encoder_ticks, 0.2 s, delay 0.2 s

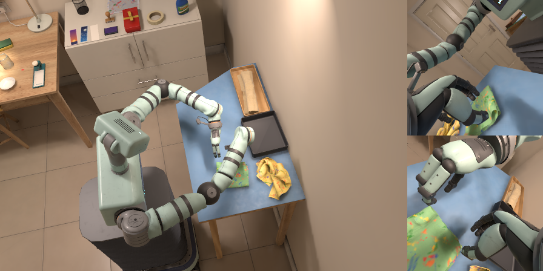R joints 91 3 -50 42 102 -100 -1, 548 106 84, -3 -35 -94, 9 93 -35, 33, tips 12 17 104, 18 62 105, 3 63 105. L joints 50 64 -42 107 140 -67 -43, 439 134 89, -2 -35 -94, 7 93 -35, 33, tips 12 -16 104, 18 -62 105, 3 -62 105. Torso joints 223. Base. Camera 356 -707 1616, 2 53 -85, 98 -18 -9
3079,2077,1482,2529,3210,907,2034,33,12,17,104,18,62,105,3,63,105,2615,2777,1566,3260,3635,1286,1564,33,12,-16,104,18,-62,105,3,-62,105,223,0,0,2048

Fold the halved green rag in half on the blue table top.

3079,2080,1488,2534,3215,905,2036,33,13,16,104,18,62,105,3,63,105,2621,2781,1567,3263,3640,1282,1573,33,12,-17,104,18,-62,105,3,-62,105,223,0,0,2048
